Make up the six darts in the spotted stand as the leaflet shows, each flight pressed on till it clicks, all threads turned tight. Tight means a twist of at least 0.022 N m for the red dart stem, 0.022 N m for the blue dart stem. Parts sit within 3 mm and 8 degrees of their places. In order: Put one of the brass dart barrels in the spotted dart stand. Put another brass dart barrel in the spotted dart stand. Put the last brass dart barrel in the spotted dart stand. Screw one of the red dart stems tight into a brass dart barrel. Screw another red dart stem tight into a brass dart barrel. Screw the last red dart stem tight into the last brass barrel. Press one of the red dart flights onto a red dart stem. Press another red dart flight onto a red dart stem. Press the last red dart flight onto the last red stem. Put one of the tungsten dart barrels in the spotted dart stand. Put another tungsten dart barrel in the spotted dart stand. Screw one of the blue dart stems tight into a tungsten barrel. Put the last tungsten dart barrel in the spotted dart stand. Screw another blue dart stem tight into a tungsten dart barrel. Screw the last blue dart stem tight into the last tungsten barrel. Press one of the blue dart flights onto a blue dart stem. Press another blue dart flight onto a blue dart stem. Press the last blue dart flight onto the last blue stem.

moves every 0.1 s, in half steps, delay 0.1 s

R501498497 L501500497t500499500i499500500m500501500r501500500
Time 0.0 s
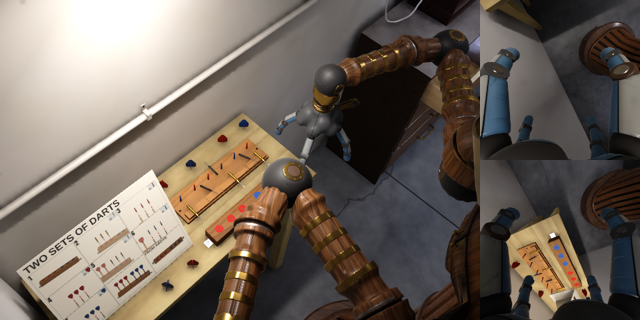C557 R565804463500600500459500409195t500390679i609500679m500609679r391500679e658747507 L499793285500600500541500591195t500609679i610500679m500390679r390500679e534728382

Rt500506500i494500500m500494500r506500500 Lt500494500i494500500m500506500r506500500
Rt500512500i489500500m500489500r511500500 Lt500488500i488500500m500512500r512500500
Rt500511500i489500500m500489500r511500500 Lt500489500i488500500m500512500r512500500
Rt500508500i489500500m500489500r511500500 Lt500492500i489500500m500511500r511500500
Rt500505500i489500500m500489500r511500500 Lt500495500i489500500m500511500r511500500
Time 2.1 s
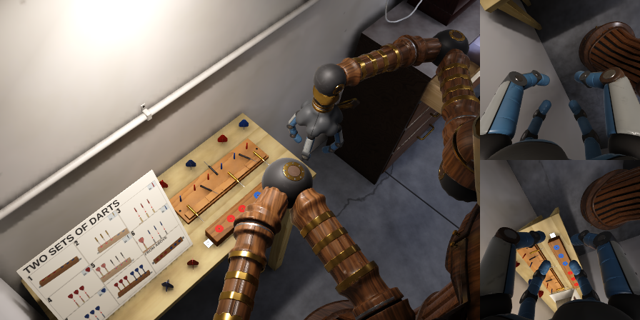C557 R565804463500600500459500409067t500452679i538500679m500538679r462500679e658748507 L499793285500600500541500591066t500548679i538500679m500462679r462500679e534728382

Rt500512500i488500500m500488500r512500500 Lt500487499i486500499m500514499r514500499
Rt500512500i488500500m500488500r512500500 Lt500487499i493500499m500507499r507500499
Rt500512500i494500500m500494500r506500500 Lt500488499i494500499m500506499r506500499
Rt500512500i495500500m500495500r505500500 Lt500489500i496500500m500504500r504500500
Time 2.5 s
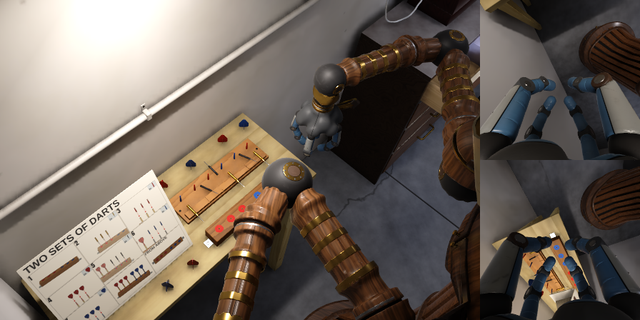C557 R565804463500600500459500409036t500468679i524500679m500524679r476500679e658748507 L499793285500600500541500591036t500531679i525500679m500475679r475500679e534728382

Rt500503498i494500497m500494497r506500497 Lt500498499i494500498m500506498r506500498
Rt500510494i481500490m500481490r519500490 Lt500490494i480500490m500520490r520500490
Rt500504500i501500500m500501500r499500500 Lt500497500i500500501m500500501r500500501
Rt500506499i494500497m500494497r506500497 Lt500494498i493500496m500507496r507500496
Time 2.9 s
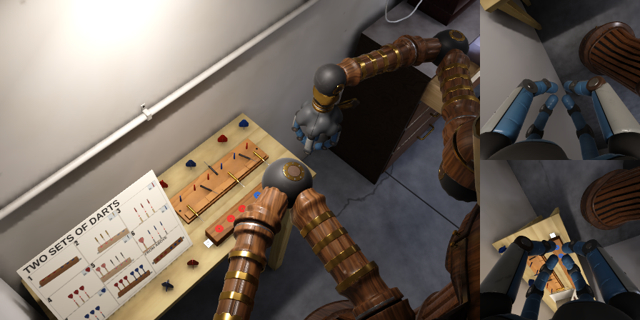C557 R565804463500600500459500409013t500479675i512500674m500512674r488500674e658748507 L499793285500600500541500591012t500520675i512500674m500488674r488500674e534728382

Rt500511494i484500490m500484490r516500490 Lt500488494i484500489m500516489r516500489
Rt500498502i506500503m500506503r494500503 Lt500501503i506500503m500494503r494500503
Rt500498502i502501502m500502502r498501502 Lt500502502i500499501m500500501r500499501
Rt500496503i506501503m500505503r494501503 Lt500506504i510499505m500491505r490499505
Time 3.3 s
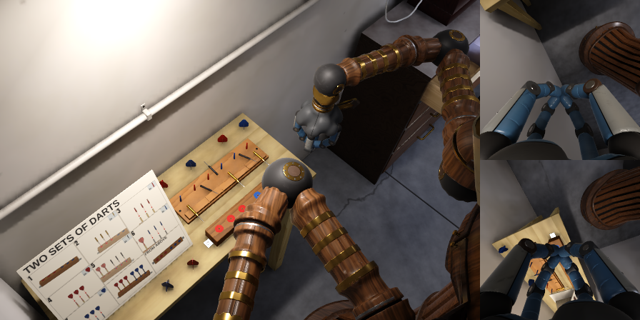C557 R565804463500600500459500409012t500482676i513499675m500514675r487499675e658748507 L499793285500600500541500591011t500517677i513501675m500486675r487501675e534728382

Rt500498502i506500503m500506503r494500503 Lt500503502
hold
Rt500499501 Lm500497501
hold
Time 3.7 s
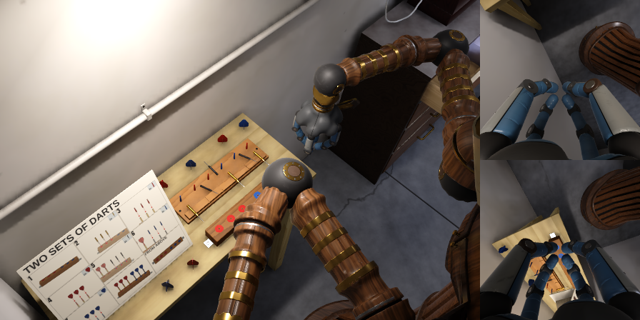C557 R565804463500600500459500409021t500479679i520500679m500520679r480500679e658748507 L499793285500600500541500591021t500521679i520500678m500480679r480500678e534728382

hold
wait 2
R504496495 L504500495
R503496493 L503498493
hold
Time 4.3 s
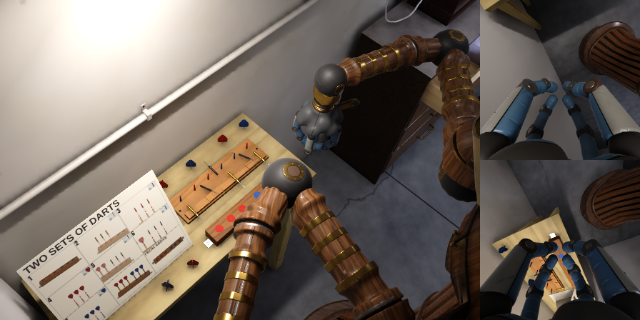C557 R565804462500600500459500409021t500479679i520500679m500520679r480500679e658747507 L499793285500600500541500591022t500521679i520500678m500479679r480500678e534728382

hold
hold
B502501495
B508502483
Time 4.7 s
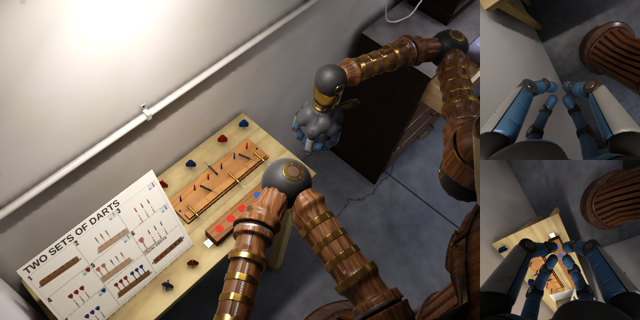C557 R566804462500600500459500409021t500479679i520500679m500520679r480500679e658747507 L499793285500600500541500591022t500521679i520500678m500479679r480500678e534728382

B516503466
B523504452
L498502501 B528505442
B530505436
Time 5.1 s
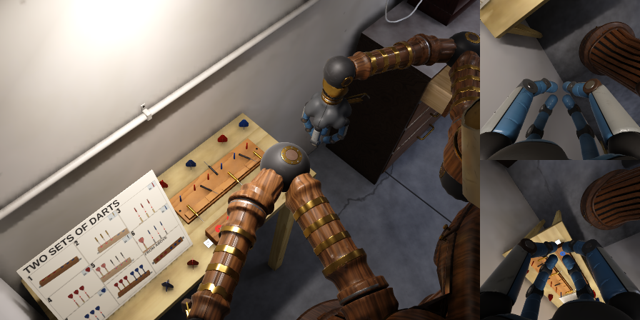C557 R575804473501600500447500415021t500479679i520500679m500520679r480500679e672747504 L484793307500600500553500585022t500521679i520500678m500479679r480500678e533728398

B531505434
B529505438
B524504446
B518503459
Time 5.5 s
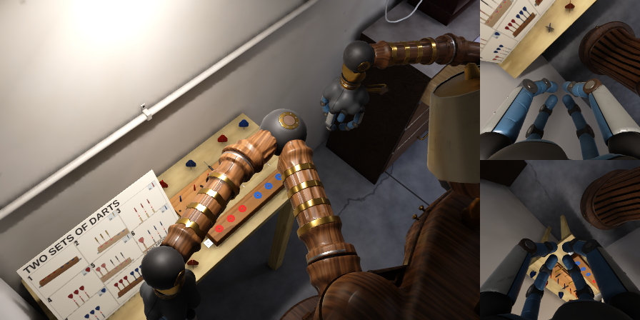C557 R590804486500600500432500427021t500479679i520500679m500520679r480500679e692747498 L470794339500600500568500573022t500521679i520500678m500479679r480500678e534728419

B512502475
hold
hold
hold
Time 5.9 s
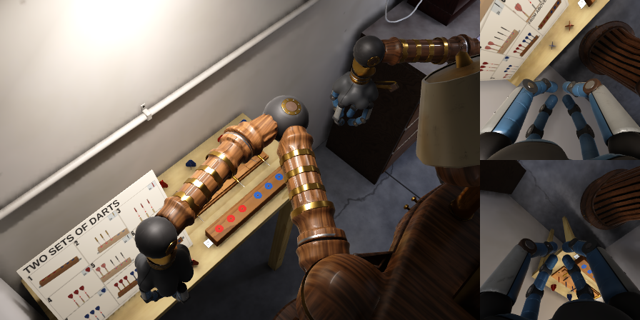C557 R594804488500600500429500430021t500479679i520500679m500520679r480500679e696747496 L468793347500600500571500570022t500521679i520500678m500479679r480500678e535728424

hold
hold
hold
R499496497 L499498497
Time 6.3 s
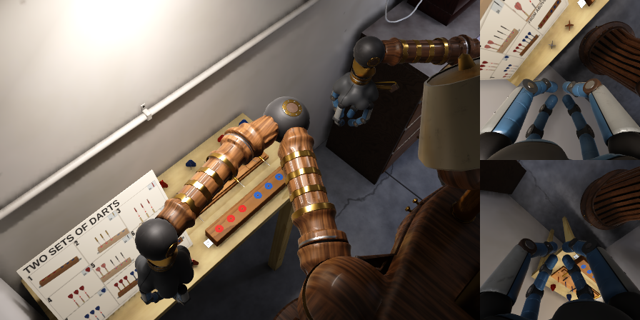C557 R594804488500600500429500430021t500479679i520500679m500520679r480500679e696747496 L468793347500600500571500570022t500521679i520500678m500479679r480500678e535728424

R501488496e497492501 L501492496e503492499
R501480496e497484501 L501482496e503484499
R501474496e497478501 L501476496e503478499
R501470496e497472501 L501470496e503474502
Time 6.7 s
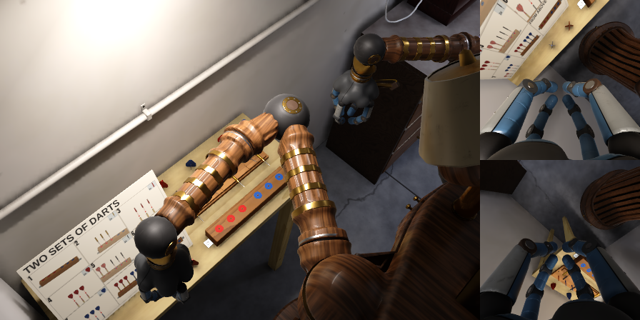C557 R594800488500600500429500430021t500479679i520500679m500520679r480500679e696744496 L468790347500600500571500570022t500521679i520500678m500479679r480500678e535724424

R499462497e497464501 L499462497e503466502
R499454497e497458501 L499456497e504458501
R499448497e497454501 L501452496e504456501
R501444496e496450502 L501444496e504452501
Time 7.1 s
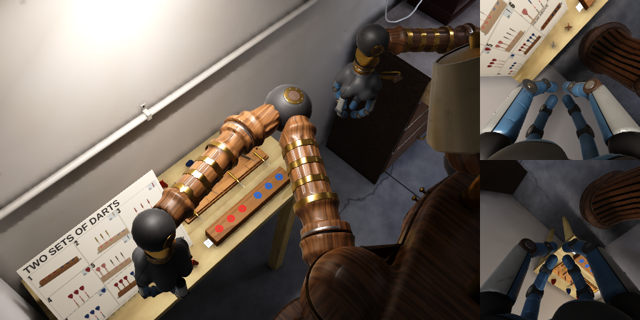C557 R594789488500600500429500430021t500479679i520500679m500520679r480500679e696735496 L468779347500600500571500570022t500521679i520500678m500479679r480500678e535715424

R501448496e496454502 L501448496e503454499
R501454496e497460501 L499456497e504460501
R499454497e497458501 L499458497e503462502
R499454497e497456501 L499456497e503460502
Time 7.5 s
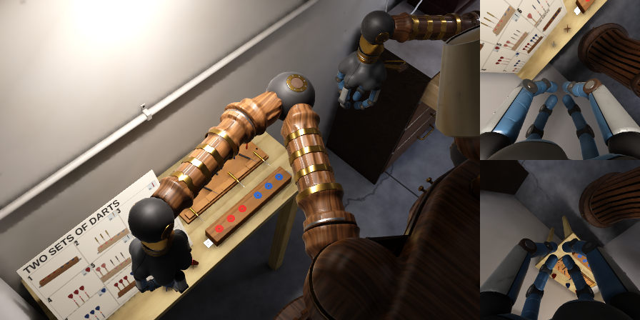C557 R594780488500600500429500430021t500479679i520500679m500520679r480500679e696724496 L468770347500600500571500570022t500521679i520500678m500479679r480500678e535705424

R499452497e497456501 L501452496e503458499
R501456496e497458501 L501456496e503458499
R501456496e497460501 L501458496e504460501
R499458497e497462501 L499460497e504462501
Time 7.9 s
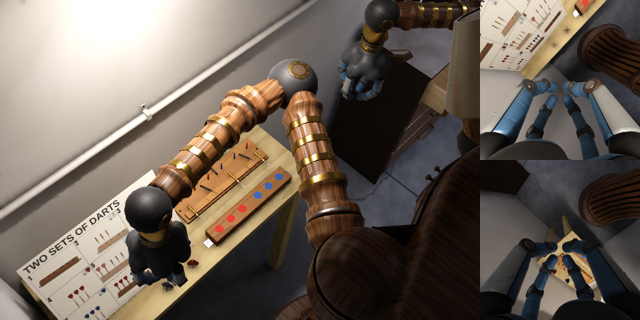C557 R594770488500600500429500430021t500479679i520500679m500520679r480500679e696715496 L468760347500600500571500570022t500521679i520500678m500479679r480500678e535695424

R499456497e497460501 L499458497e504460501
R499454497e497456501 L499456497e504458501
R501452496e497456501 L499454494e503458499
R501458496e497462501 L499460494e503464499
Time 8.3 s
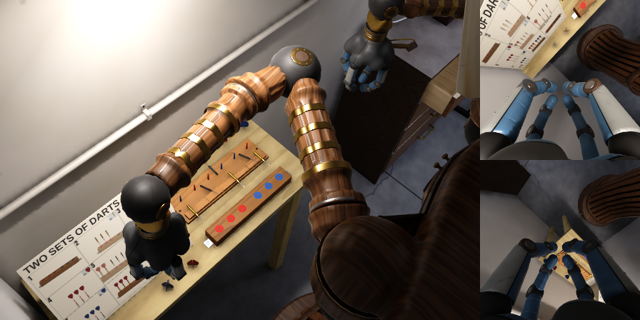C557 R594761488500600500429500430021t500479679i520500679m500520679r480500679e696705496 L468750347500600500571500570022t500521679i520500678m500479679r480500678e535685424

R501464496e497468501 L501468496e504470501
R499464497e497468501 L501466496e504470501
R499466497e497470501 L501466496e504470501
R499468497e497470501 L499468497e503472502
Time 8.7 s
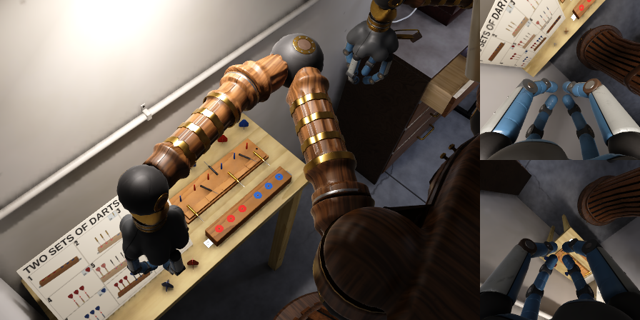C557 R594753488500600500429500430021t500479679i520500679m500520679r480500679e696698496 L468743347500600500571500570022t500521679i520500678m500479679r480500678e535678424

R501458496e497462501 L499462497e504464501
R501458496e497462501 L501462496e504464501
R501460496e497464501 L501462496e504464501
R501460496e497462501 L501460496e504464501
